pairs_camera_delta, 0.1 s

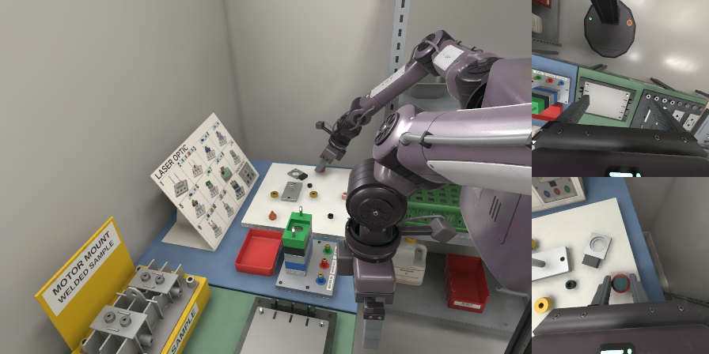R 205 -41 1378, -37 62 69, 45 -53 71, 32. L 151 191 552, 9 83 55, -12 56 -82, 110. Base. Camera 782, -9 -82 -56

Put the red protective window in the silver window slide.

R: position x=-6 y=-21 z=-15 rotation rx=+0.0 ry=+0.9 rz=+0.6 grip=-32 | L: position x=+0 y=+0 z=+0 rotation rx=+0.1 ry=+0.0 rz=+0.0 | base forward=+0 left=+0 turn_left=+0.0
